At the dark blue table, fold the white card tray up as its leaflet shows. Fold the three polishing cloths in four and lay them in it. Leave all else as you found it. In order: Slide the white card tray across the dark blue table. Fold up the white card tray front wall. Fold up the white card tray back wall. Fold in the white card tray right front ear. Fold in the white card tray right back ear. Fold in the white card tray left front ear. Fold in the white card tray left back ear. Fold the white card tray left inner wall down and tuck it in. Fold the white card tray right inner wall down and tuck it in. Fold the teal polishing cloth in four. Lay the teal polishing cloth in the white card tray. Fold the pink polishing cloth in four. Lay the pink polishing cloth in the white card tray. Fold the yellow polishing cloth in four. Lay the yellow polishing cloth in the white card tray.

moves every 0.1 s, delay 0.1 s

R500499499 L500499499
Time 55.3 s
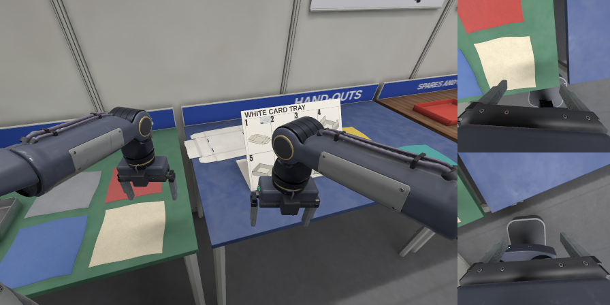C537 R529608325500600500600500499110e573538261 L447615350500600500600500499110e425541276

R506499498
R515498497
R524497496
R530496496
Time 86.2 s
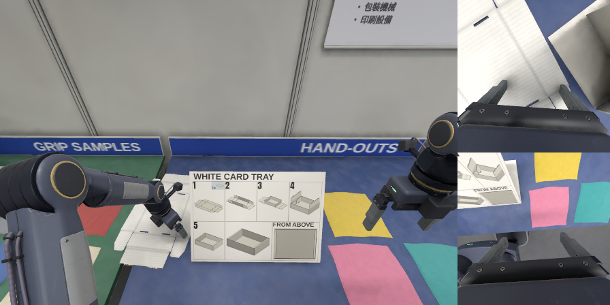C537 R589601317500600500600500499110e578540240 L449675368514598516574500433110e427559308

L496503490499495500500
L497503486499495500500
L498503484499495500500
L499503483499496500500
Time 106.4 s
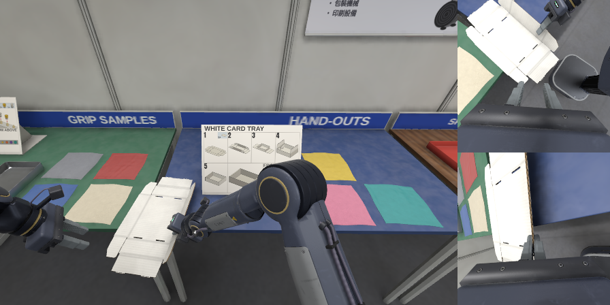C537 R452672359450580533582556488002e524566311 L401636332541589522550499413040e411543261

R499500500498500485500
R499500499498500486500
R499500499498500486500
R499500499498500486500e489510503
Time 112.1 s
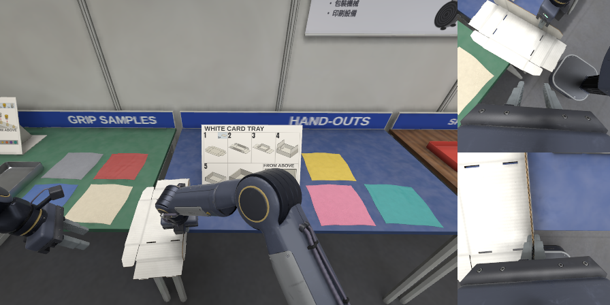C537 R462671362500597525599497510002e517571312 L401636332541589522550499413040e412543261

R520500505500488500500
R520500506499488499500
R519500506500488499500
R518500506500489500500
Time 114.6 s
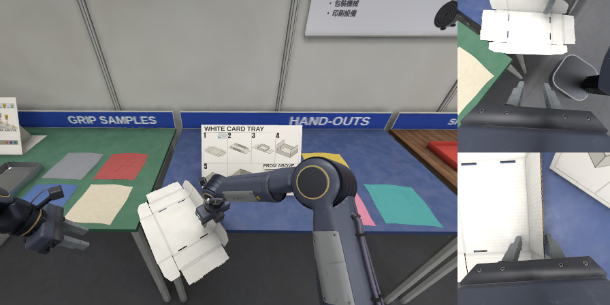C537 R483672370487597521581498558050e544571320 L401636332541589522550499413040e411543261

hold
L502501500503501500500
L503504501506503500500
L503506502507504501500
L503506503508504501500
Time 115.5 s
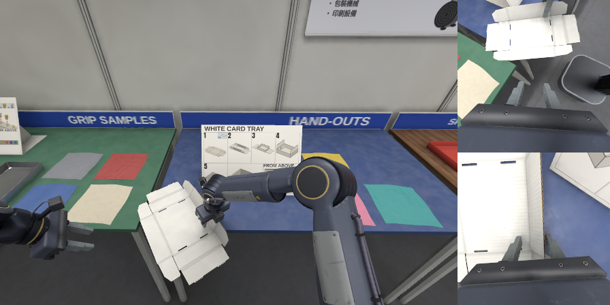C537 R483672370487597521582498558050e544571320 L402640334543584533542514410040e410544261

L505508503512505500500
L505509503513505501500
L504509503514506501500
L505509503514507500497
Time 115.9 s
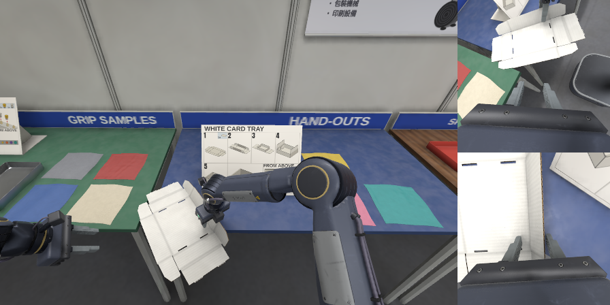C537 R483672370487597521582498558050e544571320 L404644336546577544534531411040e408545262

L505510504514507500497
L506511504514507500497
L506510502511506500500e478515494
L505507501509505500500e471519479
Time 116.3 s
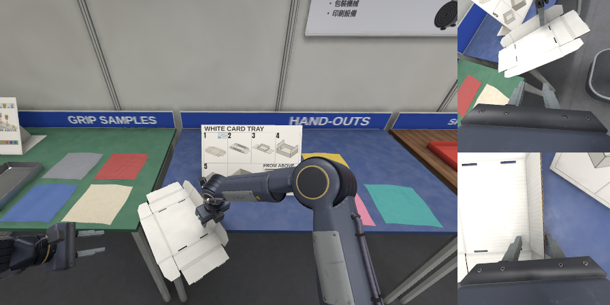C537 R483672370487597521582498558050e544571320 L406649338551567554526548416037e402549264

L503504500507503500500e470522473
L503503501508503501500e470524473
L504506502511505501500e465535470
L505508503514507500500e459550465
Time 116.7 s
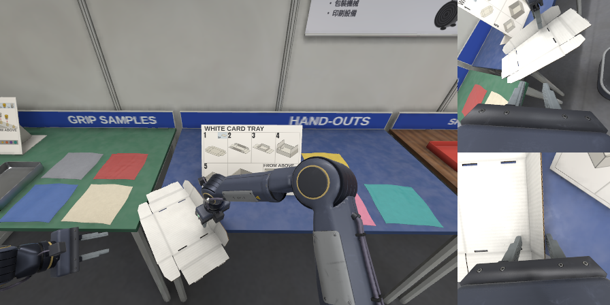C537 R483671370487597521582498558050e544571320 L407652339555560559520558421037e390558254

L505509504516507500500e459561464
L505509504516507500500e466565468
L506509503516508500500e473567473
L506510503516508500500e480567477
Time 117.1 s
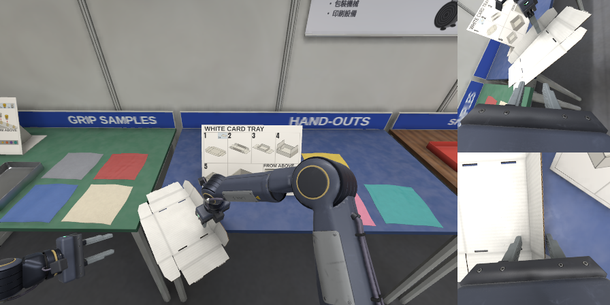C537 R483671371487597521582498558050e544571320 L409656340561546564513574434037e373582240

L506510502516507500500e487567481
L506510502516507500500e492568485
L506509502515507501500e498570488
L506510502514507501500e504570491
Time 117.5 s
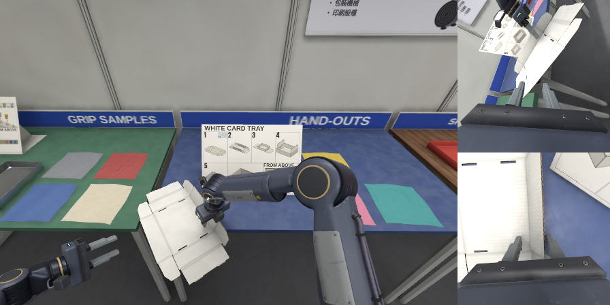C537 R483672370487597521582498558050e544571320 L411661342569530566506588453037e367612231

L506510501514507500500e510571494
L506508501515507500500e515568499
L505510501513507500500e520567503
L505509501513507500500e525565507
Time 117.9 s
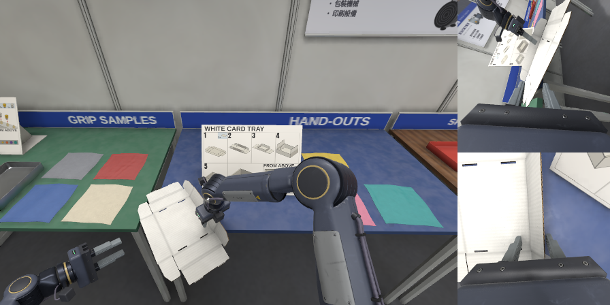C537 R483671371487597521582498558050e544571320 L413665343575517564502596472037e371641228

L505508501512506500500e529561510
L505508501512505500500e533558515
L507508503510505501500e533551518
L509508505508504501500e531541521
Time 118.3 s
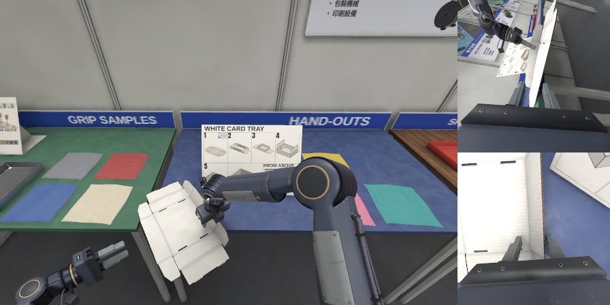C537 R483672371487597521582498558050e544571320 L415669344581505559500600491037e383668232

L511508508505503500500e524529520
L509505507e512514512
L505502503
hold
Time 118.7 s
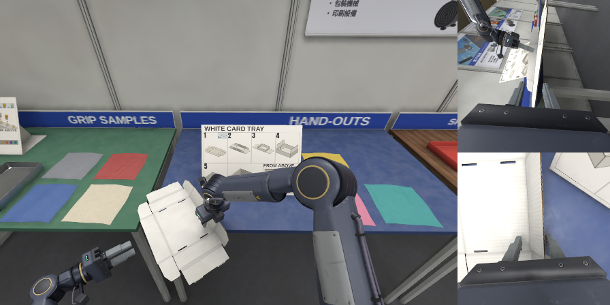C537 R483672370487597521582498558050e544571320 L418673346583501555500600498037e393681239

hold
L501499499491500494500e489489496
L501499499480500486500e477476492
L500499499470499480500
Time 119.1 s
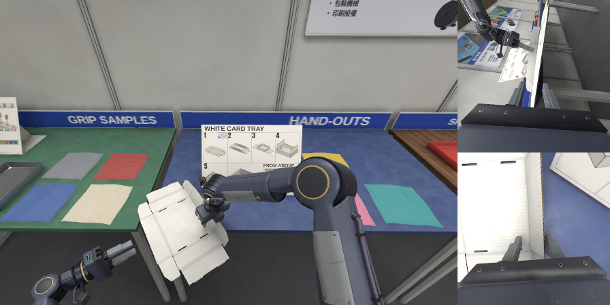C537 R483671370487597521582498558050e544571320 L419673347583501555503600493037e391679239

L500499499463499475500
L501499499459500472500
L500499500456500471500
L500499500455499470500
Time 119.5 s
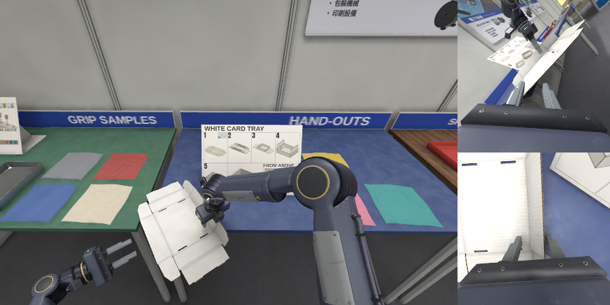C537 R483671370487597521582498558050e544571320 L419673347583501555536576446037e383669237

L501499499455499470500
L501499498456500470500
L501499499457500471500
L501499500455500470500
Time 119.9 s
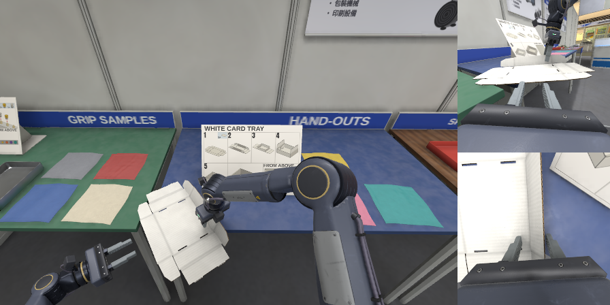C537 R483671370487597521582498558050e544571320 L419673347583501556555507417037e375658237

L501499500456499470500
L501499499456499470500
L501499499457500471500
L501499499459500472500
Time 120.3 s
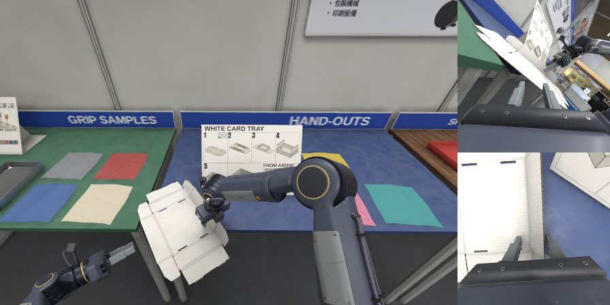C537 R483671370487597521582498558050e544571320 L419673347583501556541432440037e370646240

L500499499462500474500
L501498499468500478500
L501499500477500484500
L504501501488500492500
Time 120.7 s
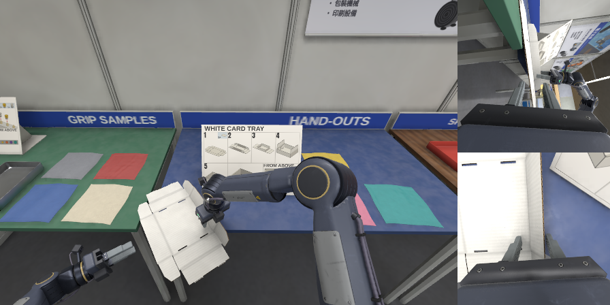C537 R483671370487597521582498558050e544571320 L419673347583501555508401489037e366635245

L506502504
L508503506500500499500
L509504507500500500497
L511504509500500500500e502510507
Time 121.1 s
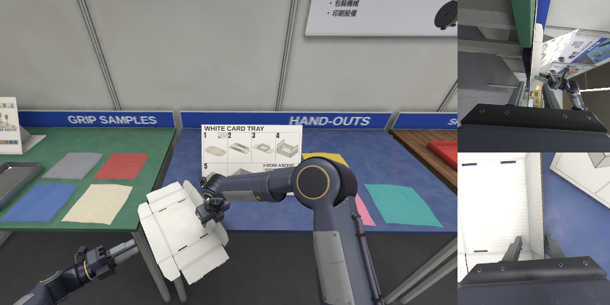C537 R483671370487597521582498558050e544571320 L421674349583501555501400500037e366635248

L512504509
L513503509
L514501509
L515499509501500500494
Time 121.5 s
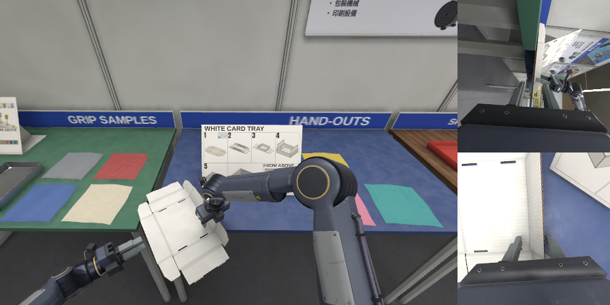C537 R483671370487597521582498558050e544571320 L425676353583500555500400500034e367639251

L515499508501500500492
L513499507500500500500
L512499507
L511499506
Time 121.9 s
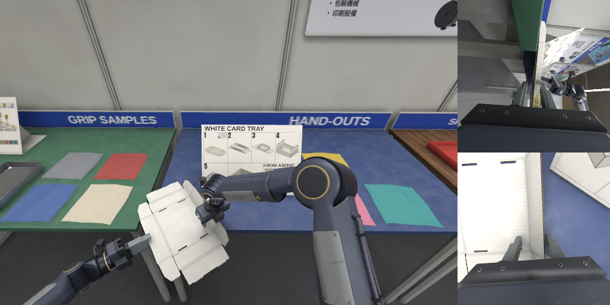C537 R483671370487597521582498558050e544571320 L431676356583500555500400500026e368641255

L509499505
hold
L502499500500499500497
L501499499500499500474
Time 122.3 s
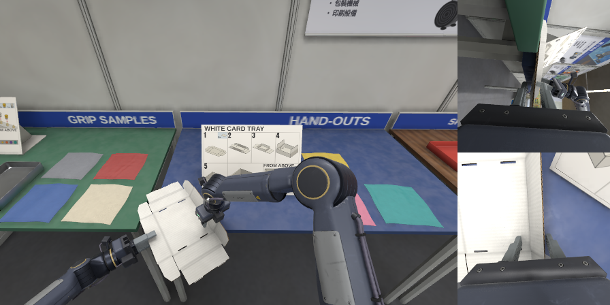C537 R483671370487597521582498558050e544571320 L434676359583500555500400500026e368642258

hold
hold
hold
hold
